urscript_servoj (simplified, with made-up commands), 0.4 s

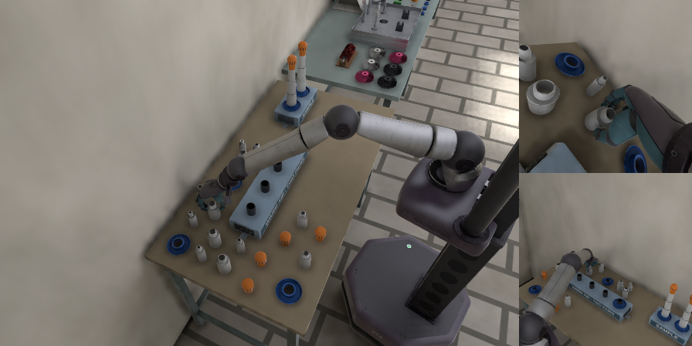R joints -30 77 15 43 -27 25 16, 673 453 802, 0 0 -100, 83 56 0, 43, tips 15 17 124, 23 76 125, 6 75 125, -10 40 66, -22 40 59. Torso joints 687. Base. Camera 15 886 1884, 44 -47 -77, -77 -64 -6
servoj([-0.5257, 1.3482, 0.2571, 0.7503, -0.4756, 0.4300, 0.2751])
rq_move(141)
set_thumb([0.015, 0.017, 0.124])
set_index([0.023, 0.076, 0.125])
set_middle([0.006, 0.075, 0.125])
set_ring([-0.010, 0.040, 0.066])
set_little([-0.022, 0.040, 0.059])
set_torso([0.687])
set_base([0.000, 0.000, 0.0000])

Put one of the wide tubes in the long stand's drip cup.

servoj([-0.5265, 1.3495, 0.2554, 0.7507, -0.4760, 0.4268, 0.2769])
rq_move(166)
set_thumb([0.016, 0.019, 0.124])
set_index([0.023, 0.071, 0.125])
set_middle([0.006, 0.067, 0.125])
set_ring([-0.010, 0.040, 0.065])
set_little([-0.021, 0.040, 0.058])
